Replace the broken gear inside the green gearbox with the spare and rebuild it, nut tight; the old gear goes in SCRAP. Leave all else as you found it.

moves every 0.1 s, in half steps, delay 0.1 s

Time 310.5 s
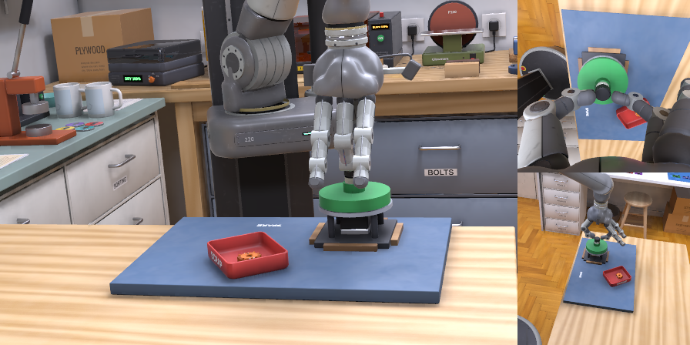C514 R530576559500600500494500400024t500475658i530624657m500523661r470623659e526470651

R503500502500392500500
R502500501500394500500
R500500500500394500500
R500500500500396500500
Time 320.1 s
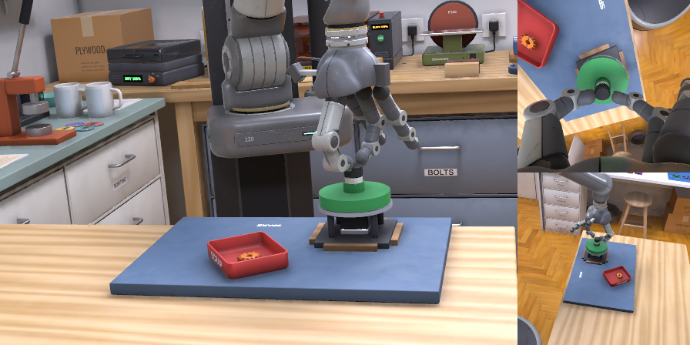C514 R530576560500600500547500588025t500475658i530624657m500523661r470623659e509467648

R499500502500464500500
hold
hold
hold
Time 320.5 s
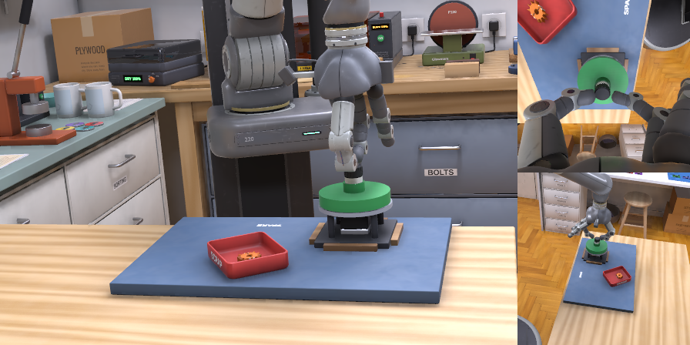C514 R530576560500600500532500595025t500475658i530624657m500523661r470623659e508467648

R498500499500504500500t500505500m500494500r500502498
R500500500500506500500
R500500500500506500500
R502500501500510500500t500499499m500494499
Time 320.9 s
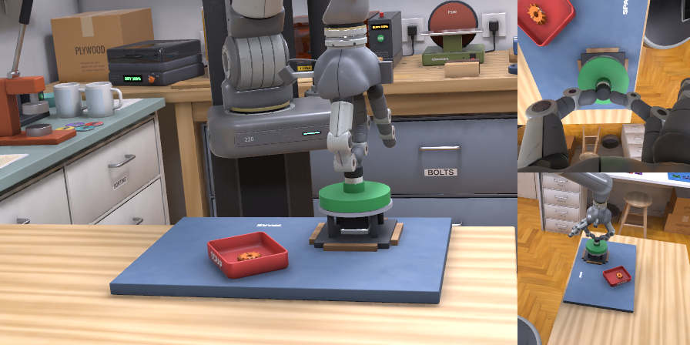C514 R530576560500600500535500594019t500477659i530624657m500519661r470622660e508467648

R502500501500518500500t500503497i500499501m500493496r500502498
R500500500500532500500t500511494i500494505m500482490r500499501
R501500498500562500500t500518490i500493506m500474482r500496504
R501500498500590500500t500520489i500492506m500471480r500492506
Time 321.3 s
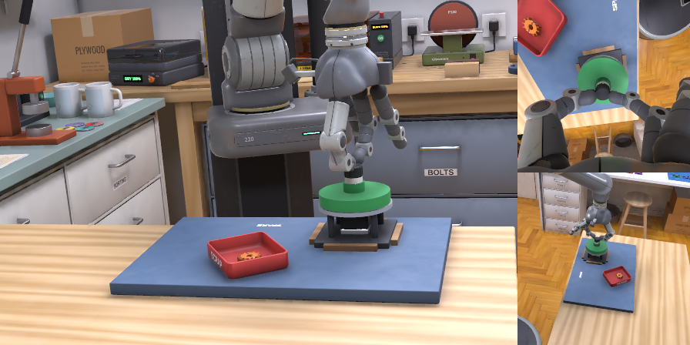C514 R530576560500600500560500580018t500477658i530620661m500518661r470620661e510467648

R501500498500600500500t500521488i500492506m500469479r500491507
R501500498501602498500i500492506r500492506e526504505
R501502498501602498500i500492505r500492505
R501502498500602500500i500492505r500495503
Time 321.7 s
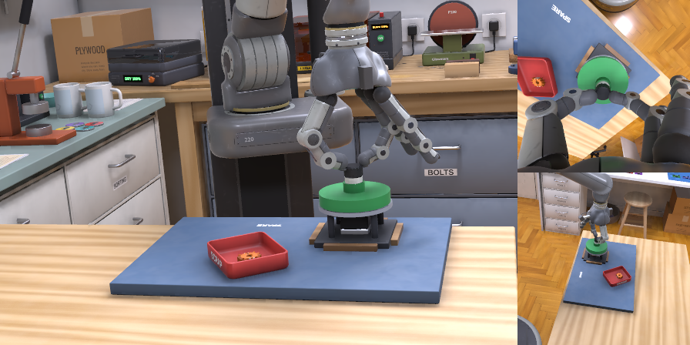C514 R530576560500600500599500514018t500477659i530611667m500518661r470610669e515467649

R501502498500604500500i500492505r500496503
R500502500500604500500i500492505r500494503
R500502500500602500500i500492505r500495503
R498502499500602500500i500493504r500499500
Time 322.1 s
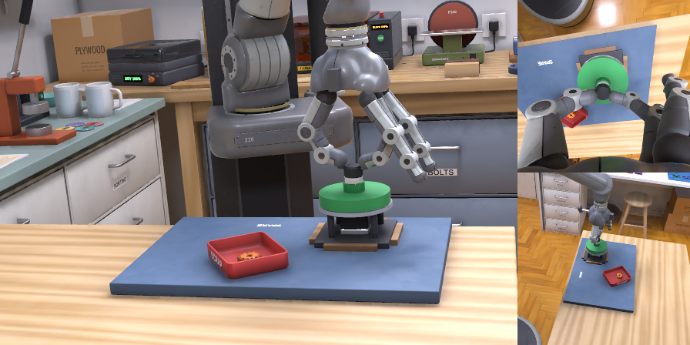C514 R530576560500600500585500447018t500477659i530603673m500518661r470604673e518468650

R498502499500604500500r500497501e529506503
R498502499500606500500
R498502499500608500500m500469478r500495502
R498502499500608500500i500499500r500495502
